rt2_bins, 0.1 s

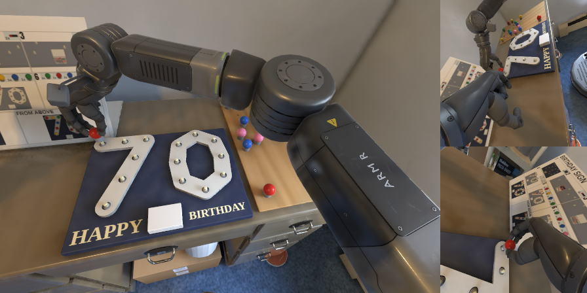R 609 174 79, 0 0 -100, 43 90 0, 19, tips 15 29 124, 24 63 126, 6 63 125, -10 43 56, -22 42 51. L 440 343 153, 0 0 -100, -47 88 0, 32, tips 16 -15 108, 16 -79 109, 6 -44 74, -10 -40 66, -21 -39 59. Base. Head -15 33. Camera 224 -20 411, 62 -22 -75, -25 -97 8

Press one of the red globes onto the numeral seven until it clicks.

0 128 128 128 128 128 128 243 128 128 128 128 128 128 128 128 128 128 128 128 128 128 128 128 128 128 128 128 128 171 128 128 128 128 128 128 128 128 128 128 128 128 128 128 128 128 128 128 128 128
